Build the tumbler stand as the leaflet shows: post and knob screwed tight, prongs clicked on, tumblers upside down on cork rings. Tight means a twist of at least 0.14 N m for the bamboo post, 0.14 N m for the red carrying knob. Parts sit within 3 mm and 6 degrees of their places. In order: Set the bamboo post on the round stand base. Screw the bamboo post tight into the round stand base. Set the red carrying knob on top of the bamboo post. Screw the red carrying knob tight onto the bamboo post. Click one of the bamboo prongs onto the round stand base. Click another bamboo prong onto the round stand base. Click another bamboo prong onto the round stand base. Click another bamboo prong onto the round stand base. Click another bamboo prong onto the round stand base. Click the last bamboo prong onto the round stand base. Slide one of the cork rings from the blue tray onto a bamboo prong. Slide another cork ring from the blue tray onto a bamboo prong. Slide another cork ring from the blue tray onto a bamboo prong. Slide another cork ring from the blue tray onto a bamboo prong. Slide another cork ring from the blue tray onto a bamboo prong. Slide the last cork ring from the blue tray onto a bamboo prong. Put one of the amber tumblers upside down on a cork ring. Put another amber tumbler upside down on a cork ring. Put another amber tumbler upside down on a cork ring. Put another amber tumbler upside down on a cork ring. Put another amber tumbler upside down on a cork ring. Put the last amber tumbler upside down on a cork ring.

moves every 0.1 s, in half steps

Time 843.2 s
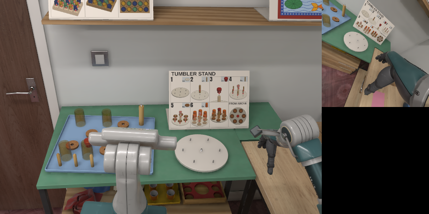C535 R588669427500600500505500600096t515488623i521606624m504606625r487607622l472604602e611669341

R498498498
R498496498
R496488498e500490496
R496476498e500478496
R496464498e500466494
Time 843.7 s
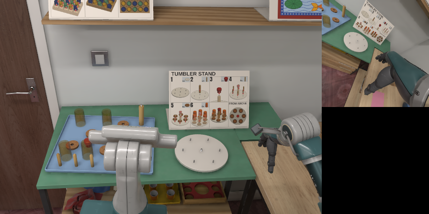C535 R588667427500600500505500600096t515488623i521606624m504606625r487607622l472604602e611667341

R498456498e500460496
R498446498e500456502
R498446498e500456502
R496450498e500456500
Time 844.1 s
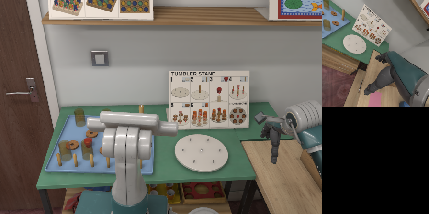C535 R588657427500600500505500600096t515488623i521606624m504606625r487607622l472604602e611658342

R496454498e500458496
R496458498e500458494
R498458498e500458494
R498456498e500458494
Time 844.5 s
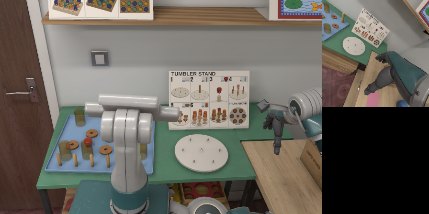C535 R588648427500600500505500600096t515488623i521606624m504606625r487607622l472604602e611649342

R498452498e500458496
R496456498e500458494
R496456498e500458494
R498456496e500458494
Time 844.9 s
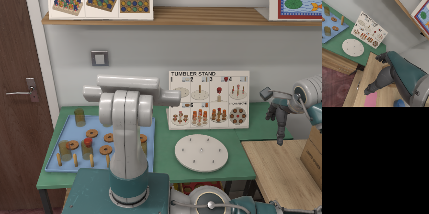C535 R588638427500600500505500600096t515488623i521606624m504606625r487607622l472604602e611640342

R498454496e500458494
R498454498e500458496
R496454498e500458496
R496456498e500458496
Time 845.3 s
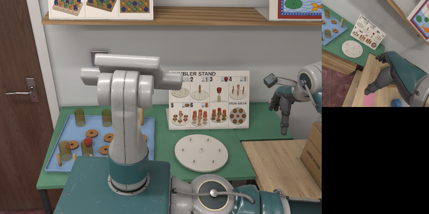C535 R588629427500600500505500600096t515488623i521606624m504606625r487607622l472604602e611631342

R496456498e500458496
R498456498e500458494
R498462498e500458490
R496472498e497464486
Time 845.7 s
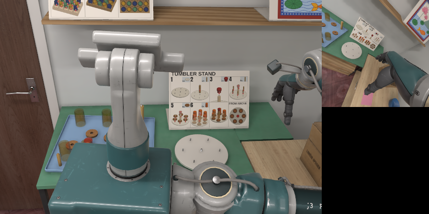C535 R588621427500600500505500600096t515488623i521606624m504606625r487607622l472604602e611622342

R496484498e500480490
hold
hold
hold
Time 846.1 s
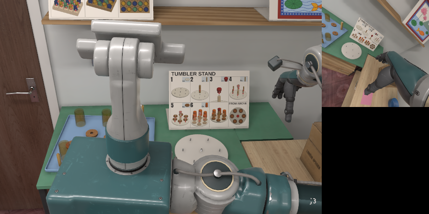C535 R588619427500600500505500600096t515488623i521606624m504606625r487607622l472604602e611619341

R496496498
R494496498500500502500
R490498500500500504500
R488500502500500506500
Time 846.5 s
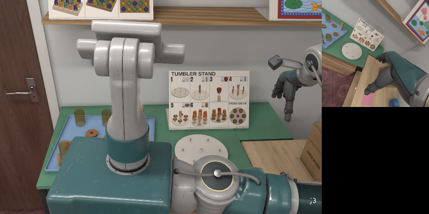C535 R588619427499600500505500600096t515488623i521606624m504606625r487607622l472604602e611619341

R484502505500502506500
R480504507500502510500
R476504509500502512500
R474504511501502514500e500494496
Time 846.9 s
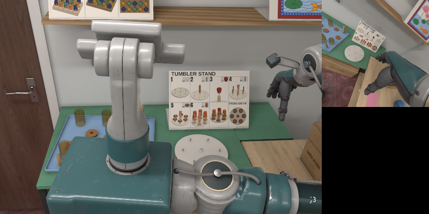C535 R584620429492600500506500600096t515488623i521606624m504606625r487607622l472604602e611619342

R472504511501502518500
R468504511499502520500
R465504513499504522500
R461504516499504524500
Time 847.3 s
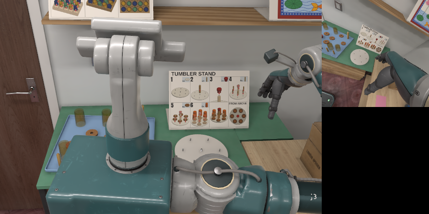C535 R578621432478598500508502600096t515488623i521606624m504606625r487607622l472604602e611617343

R459506516497506528500
R457506516497506530500
R455504518495508532500
R453502518493508534500
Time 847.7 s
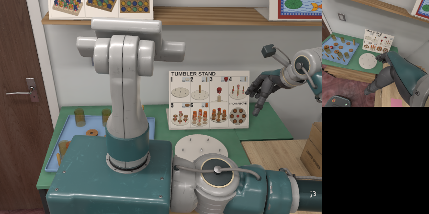C535 R569622436458591499511506599096t515488623i521606624m504606625r487607622l472604602e612617344

R453502518493510536500
R453502518492510538500
R451500518490512540500
R451498520488514543500
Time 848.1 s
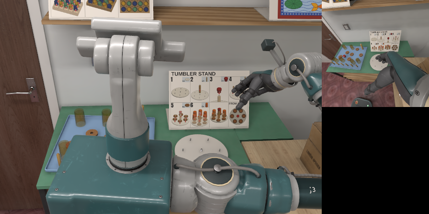C535 R558622440435576497515517597096t515488623i521606624m504606625r487607622l472604602e612617347

R453498522486516545500e498500506
R457496522484518547500e498502504
R461496524482518549500e498502504
R465496525480520551500e498504506
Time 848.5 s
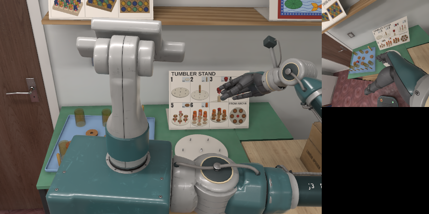C535 R549620445414551499518533592096t515488623i521606624m504606625r487607622l472604602e612617349

R469496527478522553500e498504506
R475496527476524553500e500504504
R481496529474524553500e498504504
R487500533472526553500e498504504
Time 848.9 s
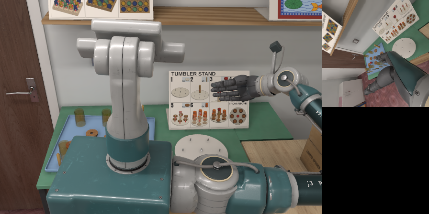C535 R543618452401515508515556582096t515488623i521606624m504606625r487607622l472604602e612618350

R493504534470526553500e500502504
R501508536468528555500e500502502
R510510538468530557500e500504502
R520514543466534559500
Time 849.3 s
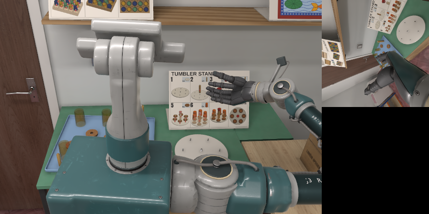C535 R544618461406480527503576565096t515488623i521606624m504606625r487607622l472604602e612618352

R538518555465542571500e500506504
R567520571468556589500e498508508
R593524578476564597500
R605530574484566595500
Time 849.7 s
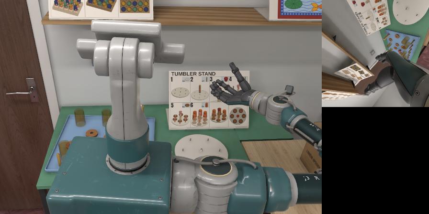C535 R557620475442445560475582551096t515488623i521606624m504606625r487607622l472604602e612620354

R611540574488570599500
R621566583483580615500e492550552
R626602595477590627500e482618555
R620646601469598635500e457388676
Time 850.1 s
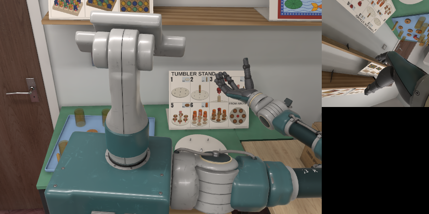C535 R566618483476430568454569555096t515488623i521606624m504606625r487607622l472604602e611621359

R602662594461600636500e446380690
R594662588451608632500e443392688
R606674586435616631500e445418668
R605674572423616627500e444452646
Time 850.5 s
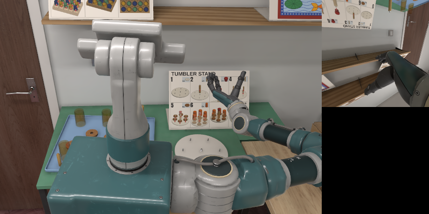C535 R566633497527441576427540556096t515488623i521606624m504606625r487607622l472604602e607621379

R582680551421602627500e452518606
R543678528427584633500e456636550
R506664510441566634500e448722502
R498644496447558636500e423772471
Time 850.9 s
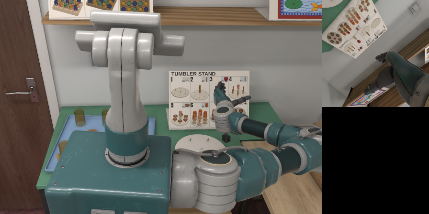C535 R576660505577499564437515576096t515488623i521606624m504606625r487607622l472604602e600632391

R503630486444560642500e278872493
R513622473434558647500e302800504
R518616461424550647500e322728511
R514598455420534643500e357652524
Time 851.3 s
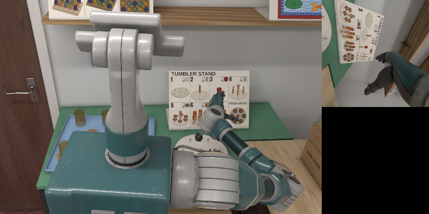C535 R573679504578549540466479592096t515488623i521606624m504606625r487607622l472604602e581669389

R498562462423508629500e410572542
R491528472431490621500e462512554
R483512479439470613500e512474552
R493500480444460610500
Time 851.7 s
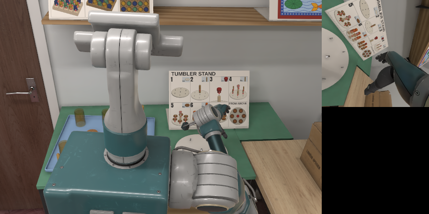C535 R570692498555583513509479597096t515488623i521606624m504606625r487607622l472604602e557685391

R487500483452448606500
R499492484460440600500
R497494482462436598500
R501496482466432591500
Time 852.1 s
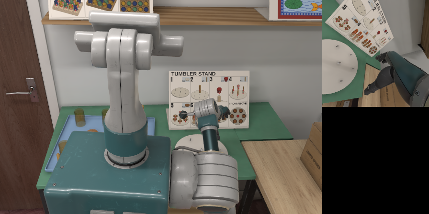C535 R565694497537593504525486596096t515488623i521606624m504606625r487607622l472604602e545686395

R501494484469426585500
R509494484
hold
hold
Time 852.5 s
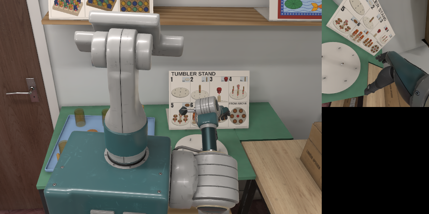C535 R564694497533594503528487595096t515488623i521606624m504606625r487607622l472604602e543686396

hold
hold
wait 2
B501501501
B507506506
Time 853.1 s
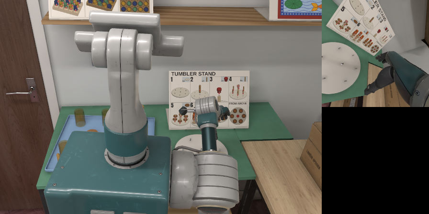C535 R564694497533594503528487595096t515488623i521606624m504606625r487607622l472604602e543686397

B516515514
B527525523
B536534531
B542540537
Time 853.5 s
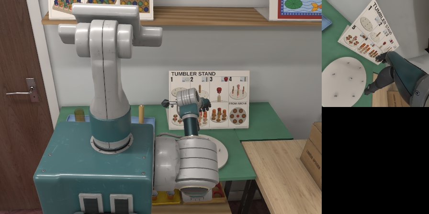C535 R542694514533594505521487597096t515488623i521606624m504606625r487607622l472604602e531686410

B545544541
B546545541
B544543540
B540538536
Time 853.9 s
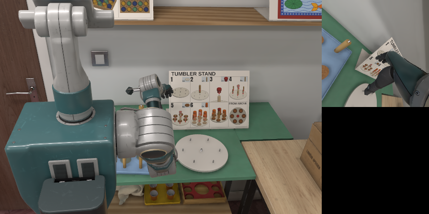C535 R503694539532594509509488599096t515488623i521606624m504606625r487607622l472604602e505686434

B533532530
B525524522
B516515514
hold
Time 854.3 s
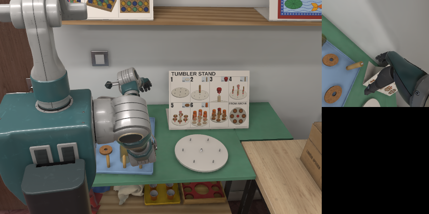C535 R482694550532594511504487599096t515488623i521606624m504606625r487607622l472604602e488686446

hold
hold
hold
hold
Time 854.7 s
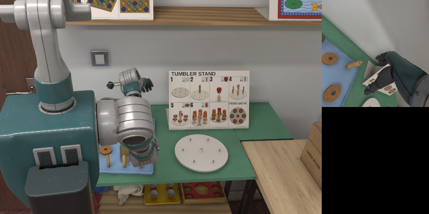C535 R484694549531594511504487599096t515488623i521606624m504606625r487607622l472604602e488686447

hold
hold
hold
hold
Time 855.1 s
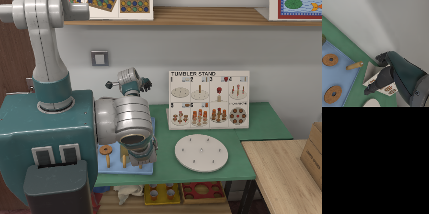C535 R483694549532594511504487599096t515488623i521606624m504606625r487607622l472604602e487686447

R498498498500500500500 E496502
E476512
E444528
E413543
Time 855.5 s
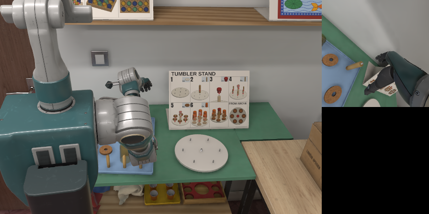C535 R483694550531594511504488599096t515488623i521606624m504606625r487607622l472604602e487686447

E395552
E400550
E426537
hold
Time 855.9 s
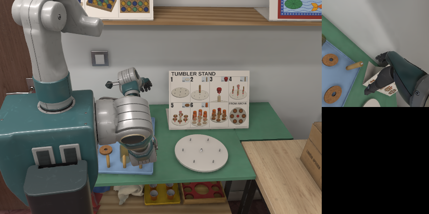C535 R483694550531594511504487599096t515488623i521606624m504606625r487607622l472604602e487686447

hold
hold
hold
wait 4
Ri501500500r500489501l500498501
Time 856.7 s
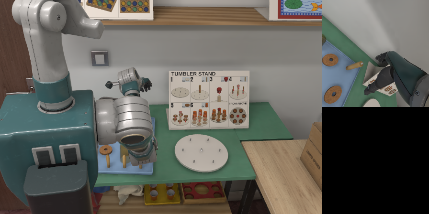C535 R483694550531594511504487599096t515488623i521606624m504606625r487607622l472604602e487686447

Ri502500500m501500500r500458494l502476507
Ri502500500m502500500r502436467l506446496
Rr503448447l507438468
Ri501500500r502476453l504461454
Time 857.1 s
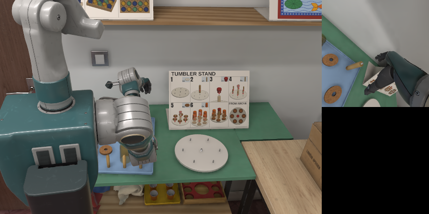C535 R483694550531594511504487599096t515488623i523606624m506606625r490540581l478542587e487686447

hold
Rl500501484
Rr500500498l501500495
R502492489511500496500l501499497
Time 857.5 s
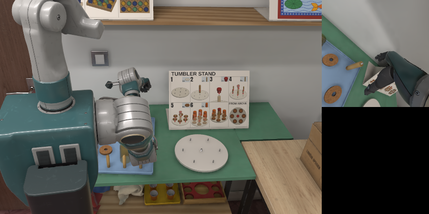C535 R483694550532594511504487599096t515488623i524605624m506606625r490540567l478539561e487686447

R508488476530500489500r500500499l501500498e542524456
R513488464541500485500e559532433
R514488461545498484500
R511486460546498481500
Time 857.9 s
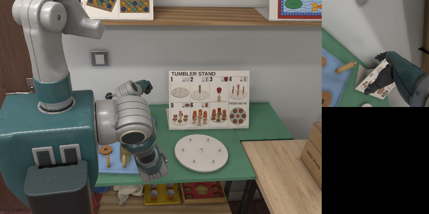C535 R487691544541583537501459591096t515488623i524605624m506606625r490540566l479539560e496692435

R508482457548500481500
R506476451548500481500
R507470447548500479500
R508464444548498479500
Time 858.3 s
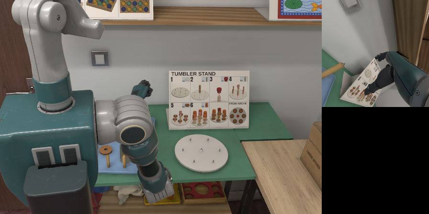C535 R489685535552560561493431572096t515488623i524605624m506606625r490540566l479539560e501697418

R508462444548496479500e512510419
R507460447545490478500e516506424
R503460448543486478500e534496435
R500458453541480479500
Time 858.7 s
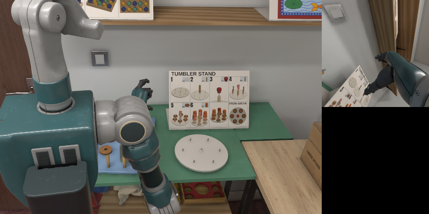C535 R491675525553529580477414546096t515488623i524605624m506606625r490540566l479539560e505698402

R501460460537474478500
R497460467533466478500
R493460473530462477500
R488462479527458474500
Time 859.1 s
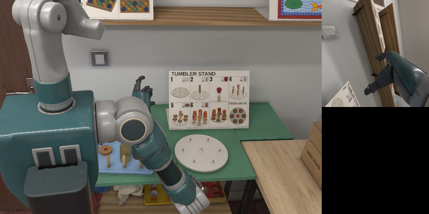C535 R489665520534501594455412517096t515488623i524605624m506606625r490540566l479539560e526689399

R485464486524456470500
R478468497520456467500
R473470507519456464500
R465478516518458460500
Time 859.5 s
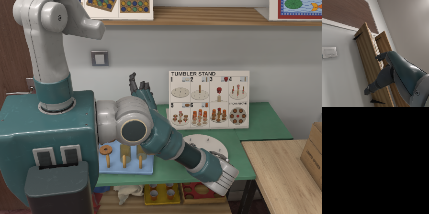C535 R483658520501482598434426487096t515488623i524605624m506606625r490540566l479539560e546672408

R460484525515462459500
R451492536513468459500
R444500545511474460500
R456504537506484468500
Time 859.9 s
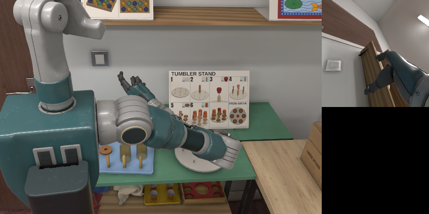C535 R472657528474477594421449466096t515488623i524605624m506606625r490540566l479539560e551661424

R479502518
R494500500501498496500
hold
hold
